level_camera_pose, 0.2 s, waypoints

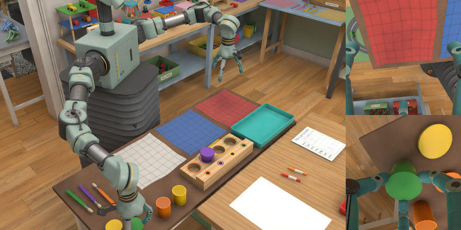R -135 944 689, 5 100 3, 14 -3 99, 52, tips 0 -33 146, 31 16 146, -29 17 145. L 251 805 1480, 0 100 0, -39 0 -92, 142, tips 0 82 147, 71 -41 147, -71 -41 147. Base. Camera 1009, -1 59 81, 100 1 0
R466736422505600503514497599052t500500500i500500500m500500500 L563701620500600500461500408142t500500500i500500500m500500500 B500500500

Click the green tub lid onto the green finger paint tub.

R466734422505600502514497599037t500530487i464479480m534479480
